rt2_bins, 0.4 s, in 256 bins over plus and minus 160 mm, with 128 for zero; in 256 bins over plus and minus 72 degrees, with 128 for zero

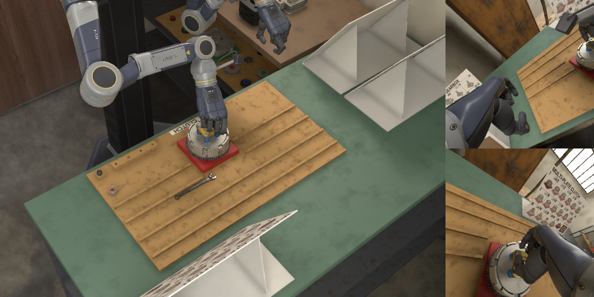R 463 -14 108, 3 -1 -100, 94 -33 4, 6, tips 17 32 106, 18 62 107, 6 44 74, -10 41 66, -21 39 59. L 363 259 202, 0 0 -100, -100 -1 0, 24, tips 16 -20 106, 16 -74 108, 6 -44 74, -10 -40 66, -22 -39 59. Base. Camera 1306 -699 1303, -49 42 -76, 61 79 3

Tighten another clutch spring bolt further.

0 128 127 128 128 128 128 255 128 130 128 128 122 128 128 128 128 128 128 128 128 128 128 128 128 128 128 128 128 190 128 128 128 128 128 128 128 128 128 128 128 128 128 128 128 128 128 128
